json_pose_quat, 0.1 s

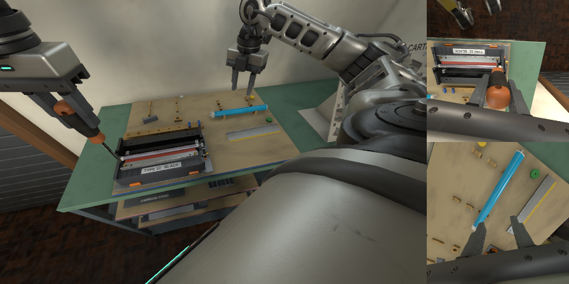R 402 -403 148, 0 0 -100, -94 -34 0, 45. L 411 30 234, 0 1 -100, 59 80 1, 33. Base. Head -38 51. Camera 100 -46 418, 50 -38 -78, -61 -79 0
{"right": {"position": [0.402, -0.403, 0.148], "rotation": [0.001, 0.818, -0.575, -0.001], "gripper": 0.045}, "left": {"position": [0.411, 0.030, 0.234], "rotation": [0.000, -0.313, -0.950, -0.004], "gripper": 0.033}, "base": [0.000, 0.000, 0.000], "head": [-0.656, 0.894]}

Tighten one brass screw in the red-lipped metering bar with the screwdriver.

{"left": {"position": [0.411, 0.030, 0.235], "rotation": [0.001, -0.065, -0.998, -0.004], "gripper": 0.000}}
